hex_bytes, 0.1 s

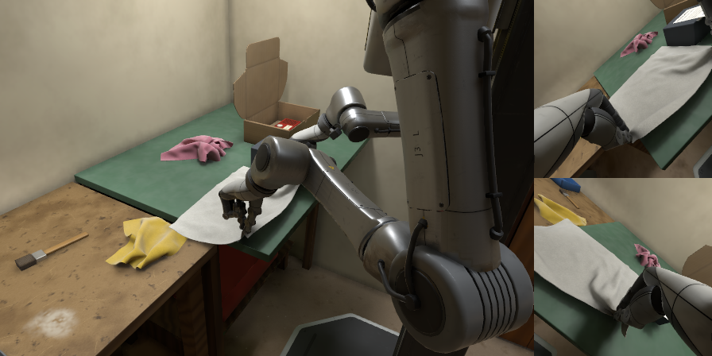R 108 489 892, 1 100 0, -91 1 41, 0, tips 17 42 135, 18 56 136, 7 48 68, -11 46 61. L -38 488 634, 1 100 -1, 75 -1 -66, 0, tips 17 -42 135, 18 -57 136, 7 -49 68, -11 -47 60. Base. Camera 1350, 1 50 87, 100 -3 0

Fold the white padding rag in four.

80385D7CB81F7CE803FF58008008008008008008008008008008008007E87C37C07D47FC800FFF800800800800800800800800800800800800800800800
